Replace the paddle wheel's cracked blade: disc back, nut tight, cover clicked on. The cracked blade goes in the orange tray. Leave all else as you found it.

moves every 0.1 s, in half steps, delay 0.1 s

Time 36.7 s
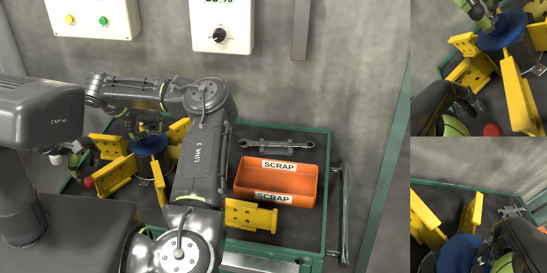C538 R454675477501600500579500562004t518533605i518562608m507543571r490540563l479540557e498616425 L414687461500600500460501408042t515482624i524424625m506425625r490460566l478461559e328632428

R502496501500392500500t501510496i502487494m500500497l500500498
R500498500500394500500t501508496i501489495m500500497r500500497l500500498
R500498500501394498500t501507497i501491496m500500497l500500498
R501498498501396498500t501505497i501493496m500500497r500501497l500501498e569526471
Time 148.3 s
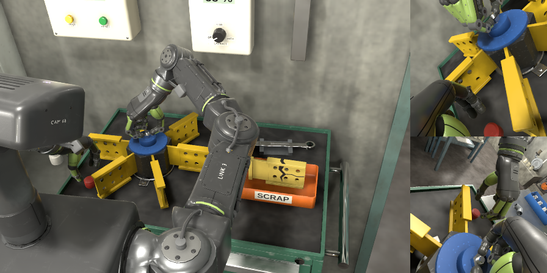C538 R453674479500600499406499465006t518532607i518562608m507543574r490540566l479539559e509637425 L414687462501600500461501408042t515482625i524424625m506424625r490460566l479461559e328632428

Rt501507495i502491495m500500497r500500497l500500498
R503498497500502500500t501511494i502488493
Rt501508496i502490494m500500497r500500497l501500497
Rt500508497i502489495m500500497r500500497
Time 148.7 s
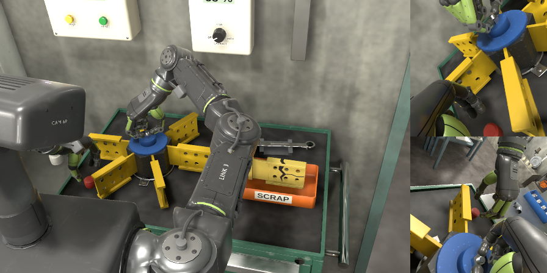C538 R453674479500600500405500468004t518533605i518561608m507543572r490540563l479539557e509637425 L414687462501600500461501408042t515482625i524424625m506424625r490460566l479461559e328631428

R503498497500510500500t500506498i502491496m500500497l501501498
R504498500500550500500t500505498m500500497r500500497l500500498
R506498501502586501500t500504498i501493496m500500497l500500498e589500465
R507498499502600501500t500503499i501494497m500500497r500500497l500500498
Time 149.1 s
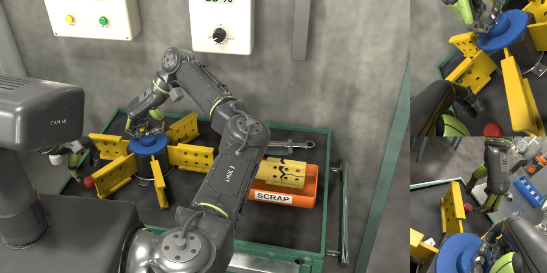C538 R454674479501600499400501491004t518533606i519561608m507543568r491540560l479540554e514638424 L414687462501600500461501408042t515482625i524424625m506424625r490460566l479461559e328632428

R505496498501598503500t499501500i500496498m500500497r499501498l500501498
R503496497501594503500t499500500m500501498
R503496497501590503500i500496498m500501500r499502500l500501500
R502496496501586503500i501497498m500500502r500501502l500500501
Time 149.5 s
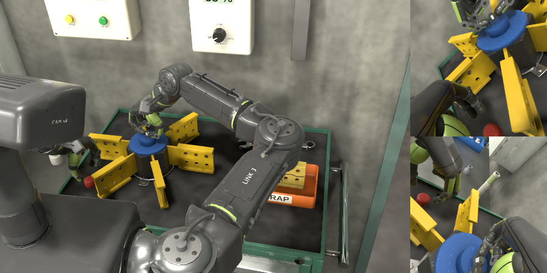C538 R454675479501600500419501559005t518533606i518561608m507544564r490541558l479541552e529634416 L414687462501600500461501408042t515482625i524424625m506424625r490460566l479461559e328631428

R502496496499584502500m500500503l500500502
R502498496499586502500m500500503r500500502l501499502
R500498496500594500500
R500498496500602500500i500496498
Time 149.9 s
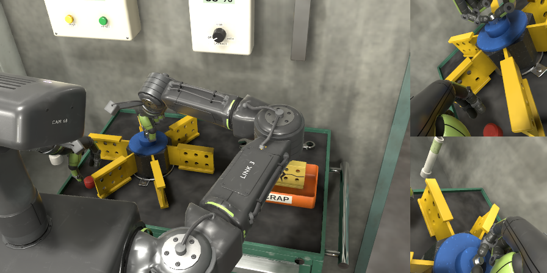C538 R455675478500600499470501595005t518532606i518561608m507544568r490541560l479540555e529627416 L414687461500600500461501408042t515482625i524424625m506424625r490460566l479461559e328631428

R498498495501606503500t500502499m500500499e427480534
R497498497501608503500t501502499r500500499l500501499
R497498497500608500500m500500498e405492533
R497500497498608499500r500501498e399494528
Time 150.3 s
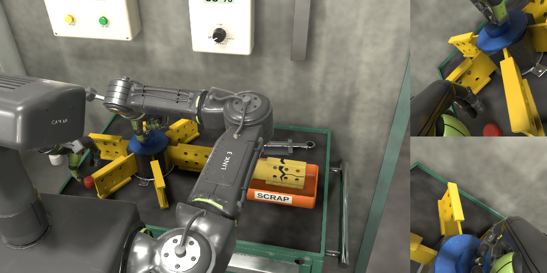C538 R455674478499600500546500589005t517532607i518560608m507544567r490541560l479541554e516623422 L414687461500600500461501408042t515482625i524424625m506424625r490460566l479461559e328631428

R497500497497608501500e395490522
R499500497497602501500t501501499i501497499
R499500497498572499500t500501500i500499500r500499500e431504507
Rt500499500i500501500r500499501
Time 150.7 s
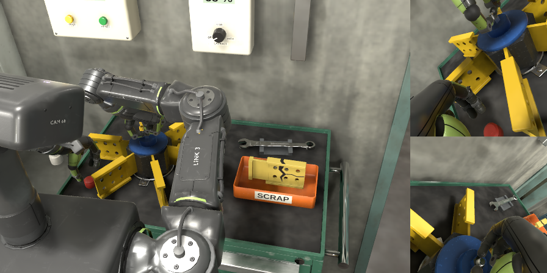C538 R454674478500600500594500533005t517532606i518560608m507544566r490542559l478541554e495622426 L414687462501600500461501408042t515482625i524424625m506424625r490460566l479461559e328631428

R502500496499470502500t500496502i499503500e518476495
R503500497499422502500t500495501i500504500
R504496495500398500500t500497500i500503500
R503496497500392500500i500503500m500500504r500500502l500500502
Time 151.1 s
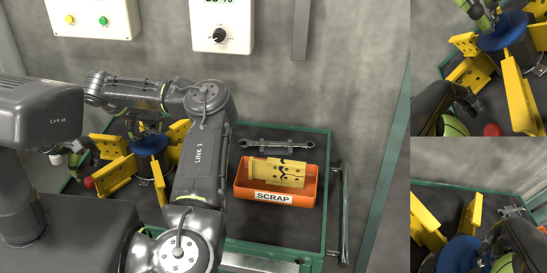C538 R454675478500600500579500561011t517528607i518564608m507544566r490541559l478541554e498618425 L414687462501600500461501408042t515482625i524424625m506424625r490460566l479461559e328631428

R501496498500392500500m500500506r500498503
R501498498500394500500m500500506r500498503e587510470
R502498501500394500500r500499503l500500502
R502498501500396500500m500500502
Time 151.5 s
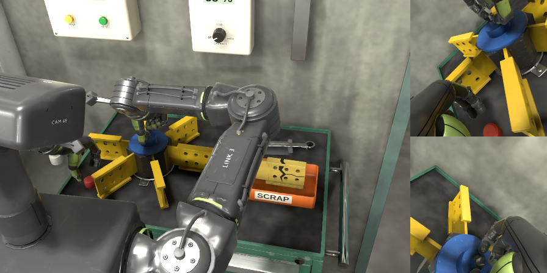C538 R454674478500600499512500599012t517528607i518566608m507544572r490539563l478541556e518618420 L414687462501600500461501408042t515482625i524424625m506424625r490460566l479461559e328631428

R503498499500402500500r500500502l500500502
R503498499500412500500r500500502
R502498501500418500500r500501502l501498502
R501498503500418500500
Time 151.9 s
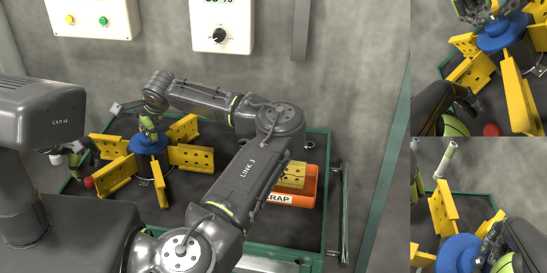C538 R454674478501600500444501583012t517528607i518566608m507544574r490539565l478541558e530624415 L414687461501600500461501408042t515482625i524424625m506424625r490460566l479461559e328631428

R500500500499418502500l500499501
R498500499500414500500e472554520
R501500498500408500500
R499500497500400500500
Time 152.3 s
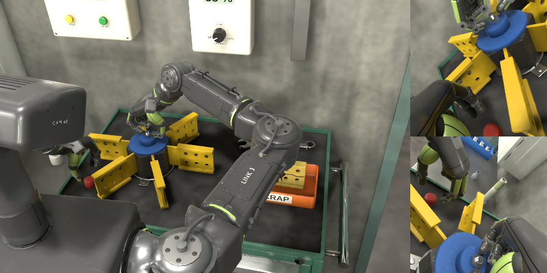C538 R454674479500600499406501534012t517528607i518566608m507544574r490540566l478539559e528634417 L414687462500600500461501408042t515482625i524424625m506424625r490460566l479461559e328632428

R497498497501396498500l501500500
R498500495502414501500t500505500i500495500
R500498496500450500500
R502498496501480498500
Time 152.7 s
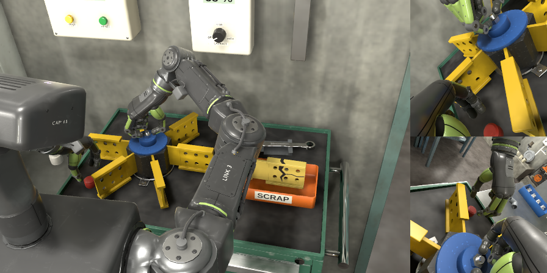C538 R454675479499600499405499470009t517530607i518564608m507544574r490540566l479539559e511638425 L414687462501600500461501408042t515482625i524424625m506424625r490460566l479461559e328632428

R503498497501500498500t500499499i500498499
R505498498501530498500t501505496i501493496m500500499r500500498l500500499e533496490
R505498498503570499500t502511494i503488493m500500497r500500497l500500497
R507496499502594501500t502512494i503487493
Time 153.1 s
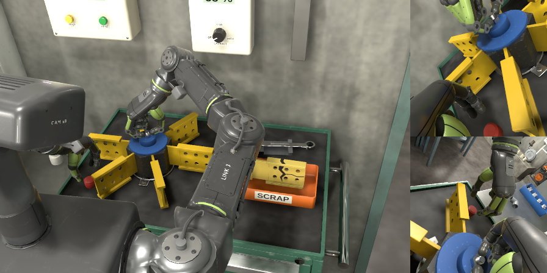C538 R454674479501600500402501480005t518533605i518561607m507544573r490540565l479539559e511637425 L414687462501600500461501408042t515482625i524424625m506424625r490460566l479461559e328631428

R506496496501600503500t501511495m500500497r500500497l501500497
R504496495501598503500t500509496i501488494m500500497r500500497e563470464
R502496494501592503500t500507497i500490495m500500497r500500497l501501498
R501496494501588503500t499506498i499491496m500500497r500500497l500500498
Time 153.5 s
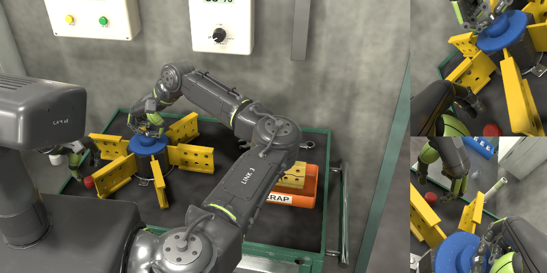C538 R454675479501600500413501550004t519534606i520561608m507544569r490540562l479539555e528634417 L414687462501600500461500408042t515482625i524424625m506424625r490460566l479461559e328632428

R500496496501586503500t500504498i500493496m500500497l500500498e504474495
R500496496502586501500t500503499i501494497m500500497r500500497l500500498
R500496496502588501500t500502499i501495497m500500497l500501498
R500496496499596502500t500501499i500496498m500501498r499501498
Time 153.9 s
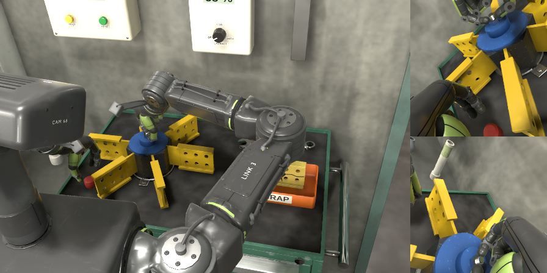C538 R455675478500600500461501592005t518533606i518561608m507544565r491540558l479540553e530627415 L414687462501600500461501408042t515482625i524424625m506424625r490460566l479461559e328631428

R500498496499604502500i500497498m500501500r499502500l500501500
R498498495500608500500t500500499i500498499m500500502l500500501e420478535
R497498497501608498500m500499503r500501502l500500502
R499498497501606498500m500499503r500500502l500499502
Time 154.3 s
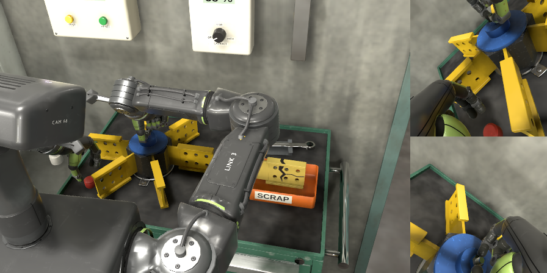C538 R455674478499600500536501593005t517532606i518561608m507544565r490542558l478541553e518623421 L414687461500600500461501408042t515482625i524424625m506424625r490460566l479461559e328631428

R499500497500606500500t501502499i501497498e400490524
R499500497500608500500e397486516
R500498496498594499500t500501500i500498499m500500499
R500500496498556499500t500499500i500499500m500500499
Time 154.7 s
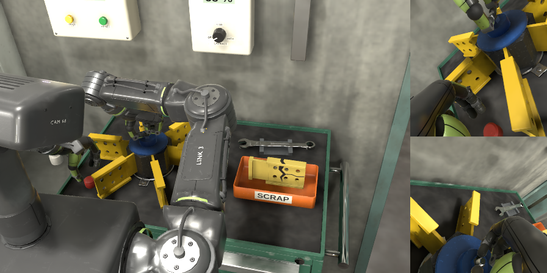C538 R454674478500600501591500541005t517533606i518561608m507544567r490541560l478540554e498621426 L414687461501600500461501408042t515482625i524424625m506424625r490460566l479461559e328631428

R502500496498522499500t500497500i500501500
Rt500495501i500504500
Rt500496500i499504500
Rt500498500i499504500m500500503r500500502l500500502
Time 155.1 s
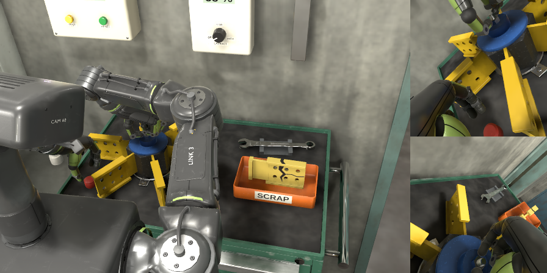C538 R454674478501600500597500525010t517529606i518563608m507544567r490541560l478540554e491622427 L414687462501600500461501408042t515482625i524424625m506424625r490460566l479461559e328631428

Rm500500505
Rm500500506r500500502
Rr500500502l501500502
R502498496m499500503r500500502
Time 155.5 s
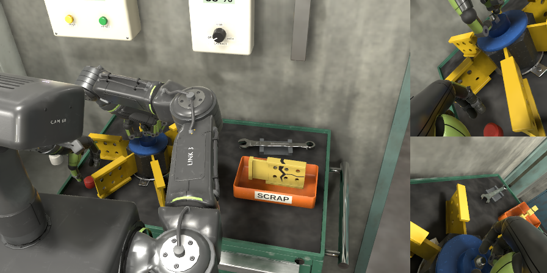C538 R454674478501600500597499525012t517528606i517566608m507544572r490541562l478540556e491622427 L414687462501600500461501408042t515482625i524424625m506424625r490460566l479461559e328631428

R502500494502498501500r500500502
R502498496502466501500r500500502l500500502e525476493
R503498499500426500500e557460485
R505496498500404500500r500499501
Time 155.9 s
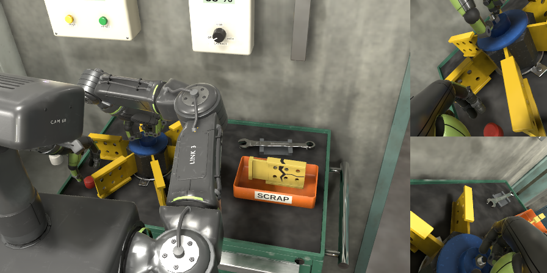C538 R454675478500600500591499542012t517528606i517566608m506543574r490541565l479540559e493620426 L414687462501600500461500408042t515482625i524424625m506424625r490460566l479461559e328631428

R505496498500400500500r500499501l500499501
R503496497500400500500
R503496499500400500500
R500498500500400500500l501500500
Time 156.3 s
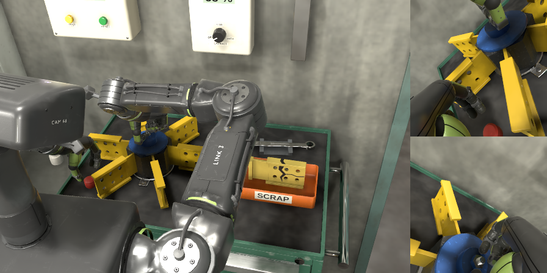C538 R455675478500600500538500593012t517528606i517566608m506543574r490540566l478539560e512617422 L414687461501600500461501408042t515482625i524424625m506424625r490460566l479461559e328631428

R500498500500400500500
R503498499500404500500e559524473
R504498500500410500500
R502498501500414500500
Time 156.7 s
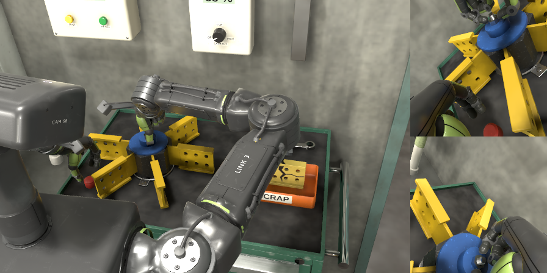C538 R454675478501600499467501594012t517528606i517566608m506543574r490540566l479539560e527621416 L414687462501600500461501408042t515482625i524424625m506424625r490460566l479461559e328631428

R502498501500416500500
R502498501502424501500
R500498500502452501500
hold
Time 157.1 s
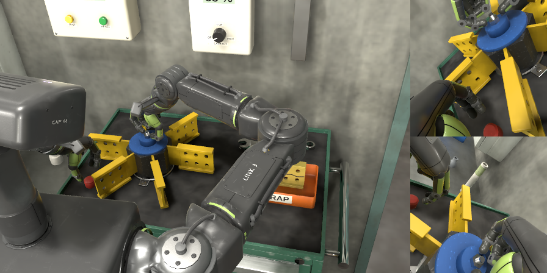C538 R454675479500600500421500561012t517528606i517566608m506543574r490540566l479539560e531629415 L414687462501600500461501408042t515482625i524424625m506424625r490460566l479461559e328631428

hold
R502498496500500500500t500505500i500495500
hold
Ri501495500
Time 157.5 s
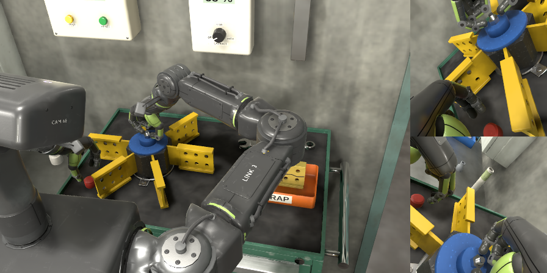C538 R454675479500600500419500558009t517530606i518564608m506543574r490540566l479539560e531630415 L414687461501600500461501408042t515482625i524424625m506424625r490460566l479461559e328631428

Ri501495500
Ri501495500
Rt500498500i500499499
Rt501505497i501493495m500500499r500500499l500500499
Rt502513493i503486491m500500497r500500497l500500497
R502498496500506500500t503518490i504481488l501500497
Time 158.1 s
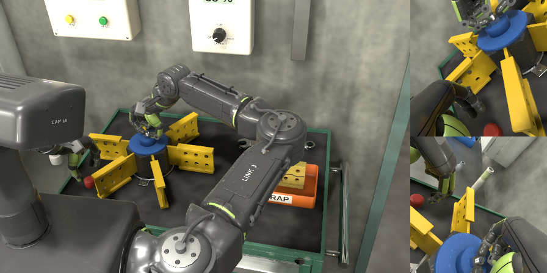C538 R454675479500600500419500558005t517532606i518560608m506543574r490540566l479539560e530630415 L414687462501600500461501408042t515482625i524424625m506424625r490460566l479461559e328631428

R501498494500534500500m501500497r500500497
R501498492500564500500t503519489i499480487m501500497r500500497l501501497
R502500494500580500500m500500497
R502500494499586502500m500500497r500500497l500500498
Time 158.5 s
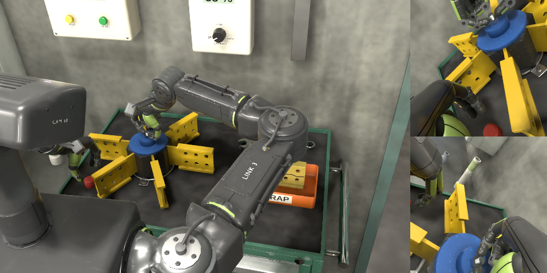C538 R454674478500600500435501576004t516533606i519560608m507543570r490540562l479539556e531626414 L414687461501600500461501408042t515482625i524424625m506424625r490460566l479461559e328631428

R502500496501592503500m500500497r500501497l500500498
R502500496500600500500
R502500496500606500500t506519489m500500497r500501498l500501498
R500502496500608500500e414480533
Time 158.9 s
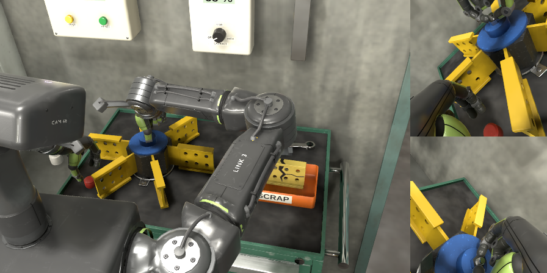C538 R454674478500600500497500600004t515533606i519561609m507544566r490541558l479540553e524620418 L414687461500600500461501408042t515482625i524424625m506424625r490460566l479461559e328631428

R502502496500602500500t505515493i503483490
R502502494498566499500t503505498i500493497m500500501
R505502493498528499500t504499500i500500499m500500502r500500501l500499501
Rt504497499i501503499
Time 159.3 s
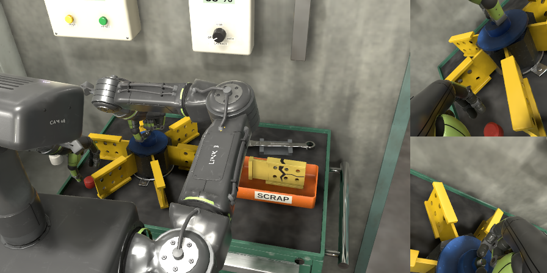C538 R454674478500600500558500581005t511533607i518561610m507544564r490541557l479541552e508618423 L414687462501600500461501408042t515482625i524424625m506424625r490460566l479461559e328631428

Rt502495500i500505499
Rt502493501i499507499m500500504r500499504l500500502
Rt502497500i499504499m500500506r500499504
Rt502500500i499501500m500500506r500499504l500500504
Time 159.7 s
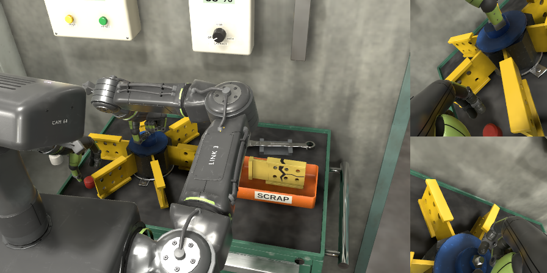C538 R455675477500600500561500579012t514528607i518566608m507543567r490541559l478540553e508618423 L415687461500600500460501408042t515482625i524424625m506424625r490460566l479461559e328631428

Rt502501500i500499500m500500504r499501503
Rr499501503l500500503
Rm500500501r500500502
Rm500500501r500500502l501500502
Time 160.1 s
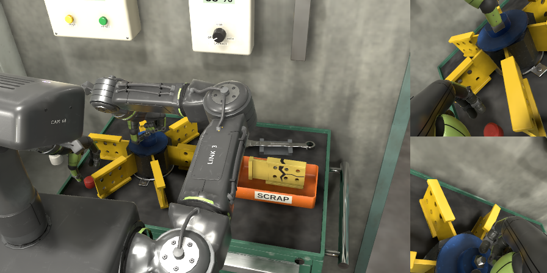C538 R454675478500600500561500579013t517527607i517567608m506543573r490541564l478540557e507618423 L414687462501600500461501408042t515482625i524424625m506424625r490460566l479461559e328631428

hold
R501496498t500499500i500501500r500500501
R501484498
R502468496
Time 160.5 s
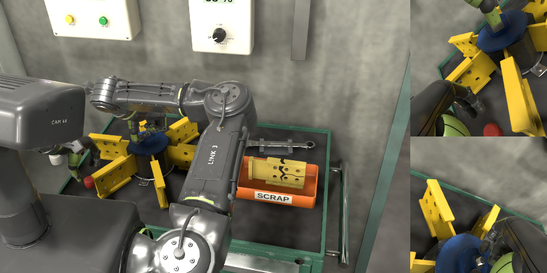C538 R454674478500600500561500579014t517527607i518567608m506543574r490541566l479539559e507618423 L414687462501600500461501408042t515482625i524424625m506424625r490460566l479461559e328631428

R502444494
R507428490500496500500 L502496496t500495500i500505500m500504500
R519438462500484500500 L502486496
R533462434500470500500e572474466 L502470496t500495500i500505500m500504500
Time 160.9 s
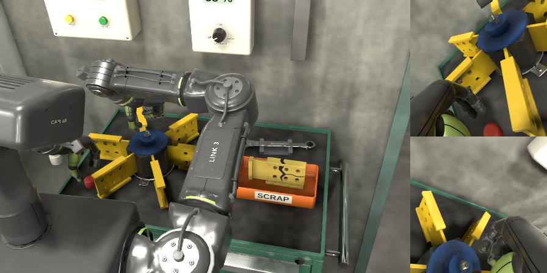C538 R455662476500600500559500581014t517526607i518568608m506543574r490541566l479539559e508613422 L414686461501600500461500408037t515480625i524427625m506427625r490460566l479461559e328631428

R542480418500464500500 L503446497t500496500i500504500m500504500
R546486413500462500500 L505428498i500501500m500501500
R544490414500462500500 L508418501500498500500t501492498i500504499m500503499r500499498l500500499
R542490413500462500500 L514416508500496500500t500497499i500501500m500501500r500499500l501500500e519454506
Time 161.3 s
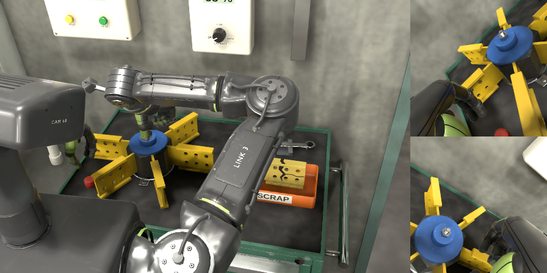C538 R464658459500600500535500593014t517526607i518568608m506543574r490541566l479539559e526609413 L415674462501600501461501408029t515475625i524431625m506430625r490460566l479461559e328627427

R542492413498462499500 L533428525500492500500t501493498i500504499m500504499r500500498l500500499e542456523
R544492414498462499500 L556446542498486499500t500501500i500499500m500499500r500500501l500500501
R541492420498464499500 L573472553499480497500t500496500i500502500m500502500r500500499l500500499
R538492427498468499500e564514427 L581490559499478497500t499505501i500498501m500499501r500500501l500500501
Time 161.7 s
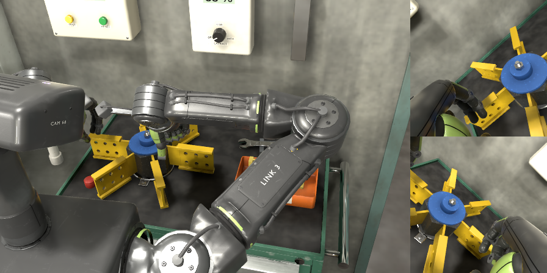C538 R472657441500600500508499600014t517526607i518568608m506543574r490541566l479539559e543612400 L423661469501600500468500405022t516470623i524434625m506432624r490460565l478461559e336618432

R528492445499476502500e544510438 L582500562499478497500
R516494463499484502500 L582500562502476496500t500505501
R506496481498492499500 L580502563502476496500
L578502562502478496500
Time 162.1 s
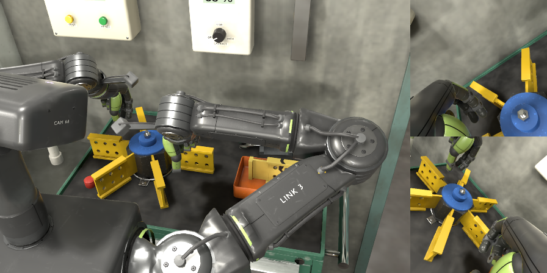C538 R478656430500600500492500600014t517526607i518568608m506543574r490541566l479539559e554614387 L442661482503600499485500401027t515474624i524432625m506432625r490460566l478461560e357616441

L573502558502480496500
L564502549501482498500e591500507
L544500534501486498500
L526498520503492497500
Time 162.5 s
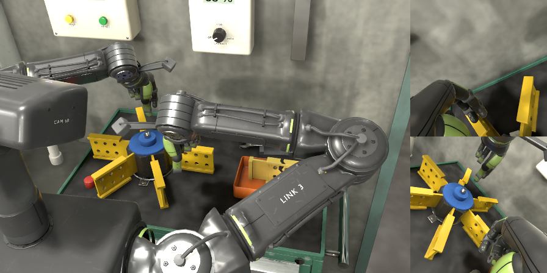C538 R478656431500600500491500600014t517526607i518568608m506543574r490541566l479539559e554614386 L457662494505600499499499400027t515474624i524432625m506432625r490460566l478461560e378617445

L509500508503496499500
L499498502
hold
hold
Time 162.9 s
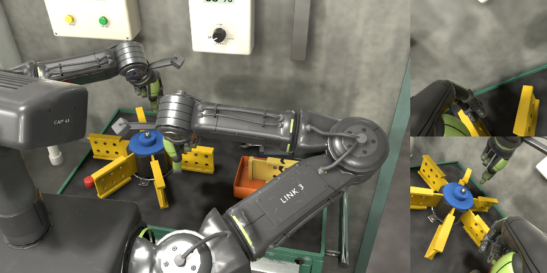C538 R478656430500600500491500600014t517526607i518568608m506543574r490541566l479539559e554614386 L459662496505600500502500400027t515474624i524432625m506432625r490460566l478461560e384617445

hold
hold
R496498498 L496498498
R494498499 L494498499
hold
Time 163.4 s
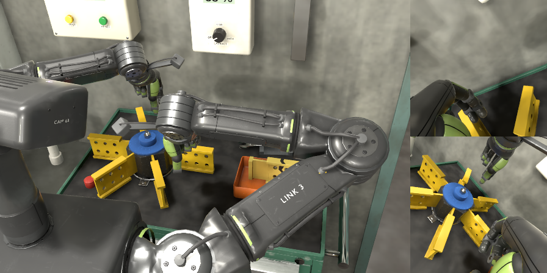C538 R478656430500600500491500600014t517526607i518568608m506543574r490541566l479539559e554614386 L459662496505600500502500400027t515474624i524432625m506432625r490460566l478461560e384617445

hold
hold
hold
B500497499
B501490498
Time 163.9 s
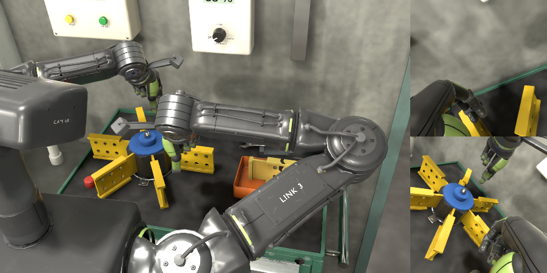C538 R478656431500600500491500600014t517526607i518568608m506543574r490541566l479539559e554614387 L459662496505600500502500400027t515474624i524432625m506432625r490460566l478461560e383617445

B502480496
B502470494
B503461492
R509500495 B503453490
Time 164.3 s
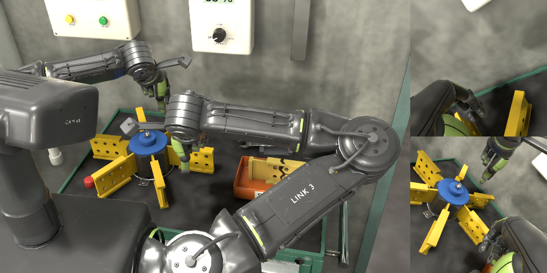C538 R485655430501600500493501600014t517526607i518568608m506543574r490541566l479539559e562614384 L467662496506600500501500400027t515474624i524432625m506432625r490460566l478461560e392617445

B504448489
B504445489
B504444489
B503444489
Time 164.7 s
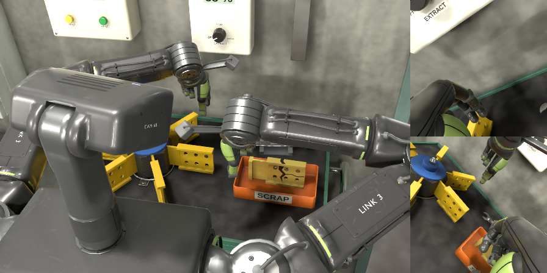C538 R510656425500600500496500600014t517526607i518568608m506543574r490541566l479539559e584614378 L495662492505600500498500400027t515474624i524432625m506432625r490460566l478461560e417617443

B503447489
B503452490
B503459491
B502467493
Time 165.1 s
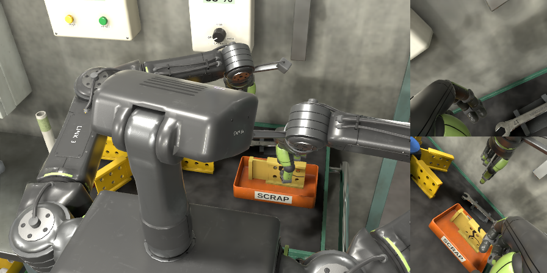C538 R536656420500600500499500600014t517526607i518568608m506543574r490541566l479539559e608614370 L523662487505600500495500400027t515474624i524432625m506432625r490460566l478461560e443617441

B502476495
B501486497
hold
hold
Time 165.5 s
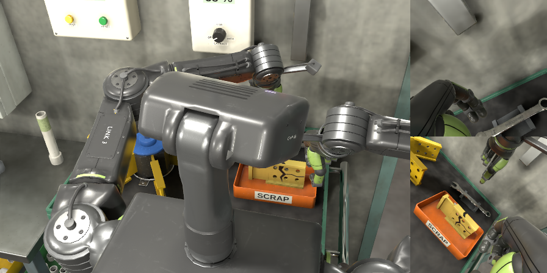C538 R549656417500600500501500600014t517526607i518568608m506543574r490541566l479539559e619614367 L536662484505600500493500400027t515474624i524432625m506432625r490460566l478461560e455617440

hold
hold
hold
R503498497 L507508503
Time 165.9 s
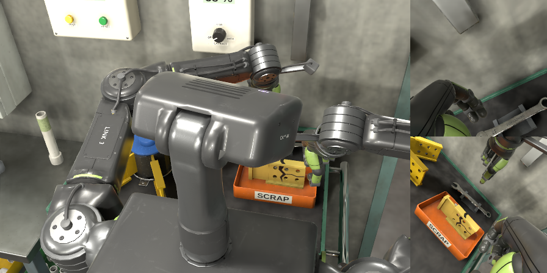C538 R547656417500600500500500600014t517526607i518568608m506543574r490541566l479539559e619614367 L535662484505600500493500400027t515474624i524432625m506432625r490460566l478461560e455617440

L507520514501502503500
L509536524499502506500
L513550530499502506500
L514556528
